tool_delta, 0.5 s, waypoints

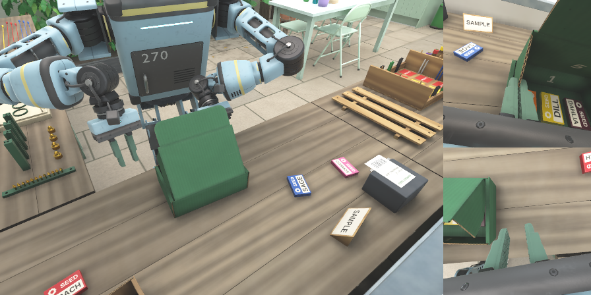R -247 465 484, 17 94 -29, -76 -6 -65, 25. L 15 513 627, 42 40 -81, -89 -1 -46, 2. Base. Camera 634, 0 66 75, 100 0 0

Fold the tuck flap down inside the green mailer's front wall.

R550467413508491425529 L500500501500500500498 B500500500
